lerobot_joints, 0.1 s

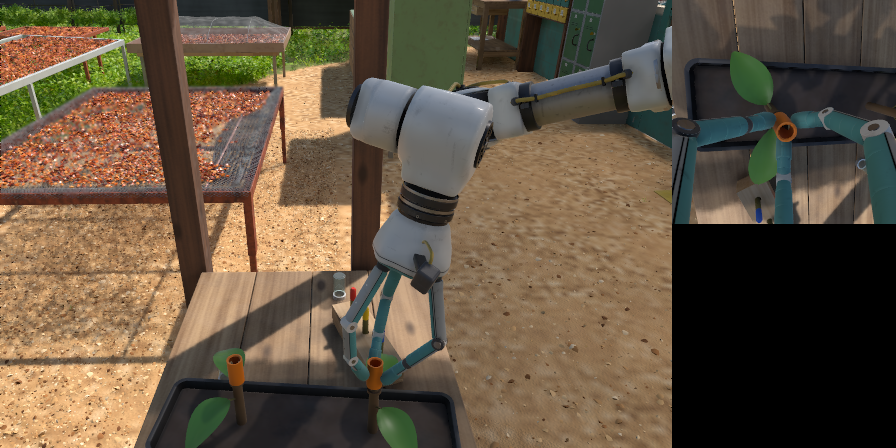R joints 63 36 -61 108 -119 97 -84, 517 -61 952, 23 8 -97, 80 -59 14, 14, tips 0 -15 199, 12 7 199, -10 6 200. Torso joints 402. Base. Camera 595 392 1390, -6 -88 -47, -100 7 0
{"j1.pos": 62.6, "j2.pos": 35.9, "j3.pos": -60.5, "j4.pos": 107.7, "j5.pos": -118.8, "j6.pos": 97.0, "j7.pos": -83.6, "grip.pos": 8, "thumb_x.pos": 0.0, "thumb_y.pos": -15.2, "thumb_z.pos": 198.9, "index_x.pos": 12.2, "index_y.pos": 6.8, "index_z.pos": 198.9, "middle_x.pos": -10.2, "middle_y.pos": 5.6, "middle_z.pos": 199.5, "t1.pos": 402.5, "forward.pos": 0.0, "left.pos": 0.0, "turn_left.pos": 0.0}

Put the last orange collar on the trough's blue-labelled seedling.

{"j1.pos": 62.1, "j2.pos": 36.0, "j3.pos": -60.8, "j4.pos": 107.7, "j5.pos": -119.3, "j6.pos": 96.5, "j7.pos": -83.6, "grip.pos": 0, "thumb_x.pos": 0.0, "thumb_y.pos": -7.0, "thumb_z.pos": 196.3, "index_x.pos": 3.2, "index_y.pos": -1.2, "index_z.pos": 194.9, "middle_x.pos": -1.3, "middle_y.pos": -1.3, "middle_z.pos": 194.5, "t1.pos": 402.5, "forward.pos": -0.1, "left.pos": 0.2, "turn_left.pos": 0.0}
